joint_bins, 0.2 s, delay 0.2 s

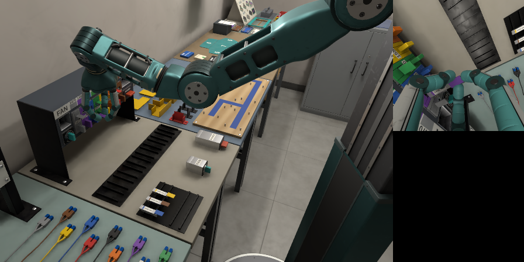R joints 13 45 65 -38 -94 -115, 598 -190 204, 1 0 -100, -7 100 0, 12, tips 0 -15 153, 11 7 153, -13 8 152. Torso joints 811. Base. Camera 395 551 684, -8 -81 -58, -100 4 7

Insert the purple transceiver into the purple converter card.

127 138 106 125 130 132 0 128 128 128 128 128 128 128 128 128 128 128 128 128
